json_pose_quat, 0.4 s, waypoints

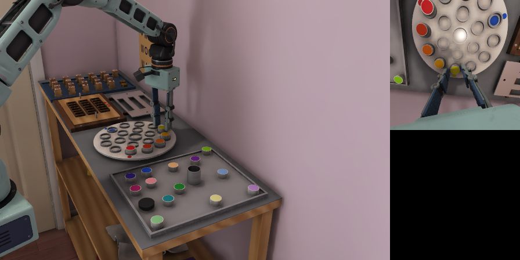R 615 130 52, -1 0 -100, -14 99 0, 36. Camera -102 -724 568, 64 63 -44, 71 -70 3
{"arm": {"position": [0.615, 0.130, 0.052], "rotation": [0.003, 0.069, -0.998, -0.001], "gripper": 0.036}}

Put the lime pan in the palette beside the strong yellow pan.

{"arm": {"position": [0.618, 0.095, 0.079], "rotation": [0.002, 0.037, -0.999, -0.001]}}
